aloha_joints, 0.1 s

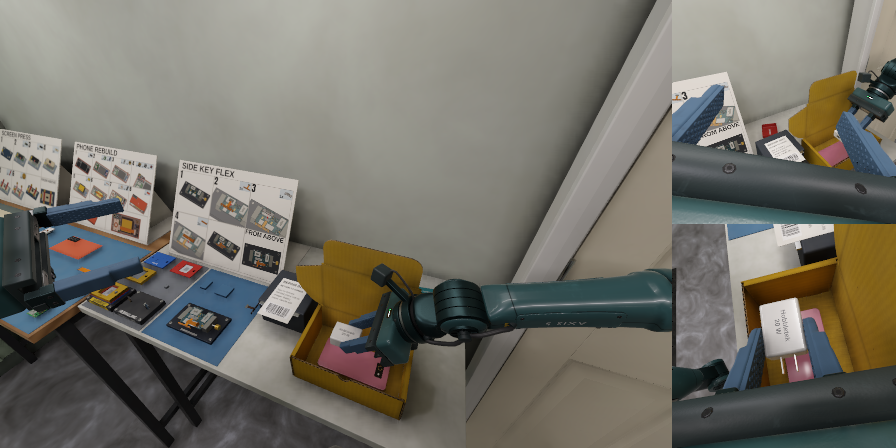R joints 85 46 -110 121 -121 28 20, 411 -30 126, 27 65 -71, 93 -37 1, 37. L joints 14 21 40 127 95 -90 137, 399 280 363, 63 -78 -7, -77 -59 -25, 110. Torso joints 482. Base. Camera 118 0 569, 83 0 -56, 0 -100 0
[0.246, 0.369, 0.693, 2.225, 1.667, -1.574, 2.390, 1.00, 1.485, 0.807, -1.916, 2.114, -2.112, 0.496, 0.356, 0.34, 0.482, 0.000, 0.000, 0.000]

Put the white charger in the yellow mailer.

[0.246, 0.368, 0.694, 2.226, 1.668, -1.574, 2.390, 1.00, 1.449, 0.709, -1.915, 1.973, -2.068, 0.422, 0.301, 0.22, 0.482, 0.000, 0.000, 0.001]
